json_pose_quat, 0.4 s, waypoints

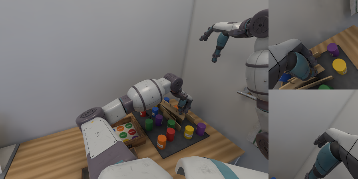R 789 98 539, 52 24 -82, 74 35 57, 119, tips 21 -14 152, 30 130 154, 6 130 155. L 756 171 145, -5 6 -100, -72 69 8, 0, tips 22 -49 153, 34 -69 154, 9 -69 154. Base. Camera 62 257 663, 83 28 -48, 30 -95 -3
{"right": {"position": [0.789, 0.098, 0.539], "rotation": [0.163, 0.513, 0.804, 0.252], "gripper": 0.119, "thumb": [0.021, -0.014, 0.152], "index": [0.030, 0.130, 0.154], "middle": [0.006, 0.130, 0.155]}, "left": {"position": [0.756, 0.171, 0.145], "rotation": [0.013, 0.391, -0.919, -0.037], "gripper": 0.000, "thumb": [0.022, -0.049, 0.153], "index": [0.034, -0.069, 0.154], "middle": [0.009, -0.069, 0.154]}, "base": [0.000, 0.000, 0.000]}

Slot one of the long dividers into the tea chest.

{"right": {"position": [0.788, 0.099, 0.539]}, "left": {"position": [0.723, 0.269, 0.147], "rotation": [0.011, 0.590, -0.808, -0.012], "thumb": [0.024, -0.069, 0.145], "index": [0.032, -0.059, 0.150], "middle": [0.008, -0.060, 0.150]}}
